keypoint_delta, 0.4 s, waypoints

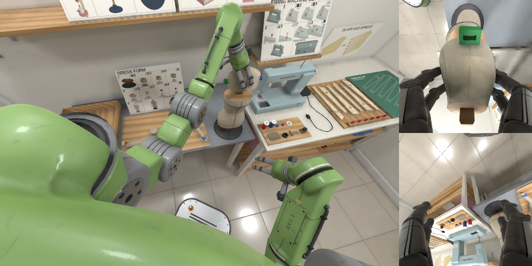R 300 563 170, 15 93 34, -92 0 40, 126, tips 18 -74 147, 18 74 147, -18 74 147, -18 -74 147. L 200 424 548, 42 90 6, -16 1 99, 87, tips 19 53 146, 18 -51 147, -18 -43 147, -18 50 147. Base. Camera 1591, 0 85 52, 100 0 0

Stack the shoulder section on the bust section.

R500500500500500499500500499t500500500i500500500m500500500r500500500 L499509500501500486497500516t500474498i500538494m500536491r500463494 B500500500
